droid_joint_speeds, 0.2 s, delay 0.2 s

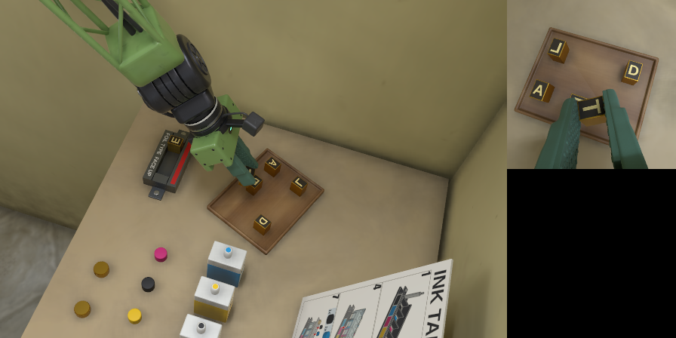R joints -14 42 108 86 -18 111, 937 139 72, 55 -19 -81, -17 -98 11, 23. Torso joints 583. Camera 845 -410 948, 9 54 -84, 100 -2 9

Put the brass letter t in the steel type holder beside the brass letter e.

[0.13, -0.07, 0.12, -0.16, 0.70, -0.74, 0.87, 0.000]
